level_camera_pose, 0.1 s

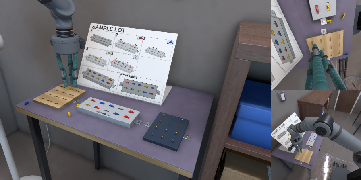R -259 388 789, 0 100 -1, 8 -1 -100, 26. Base. Camera 441, 2 46 89, 100 -4 0
R435597447500600499508499400026 B500500500

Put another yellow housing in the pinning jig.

R432597451500600500508500400026
